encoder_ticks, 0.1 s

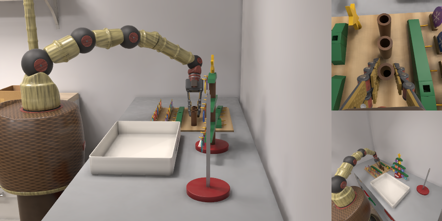R joints -27 67 11 39 -24 82 135, 741 243 888, -8 -49 -86, -98 18 0, 27. Torso joints 269. Base. Camera 472 -1615 1410, 6 96 -26, 100 -7 -3
1737,2814,2177,2493,1776,2979,3586,27,269,0,0,2048

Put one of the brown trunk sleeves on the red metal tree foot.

1737,2814,2177,2492,1777,2979,3586,21,269,0,0,2048
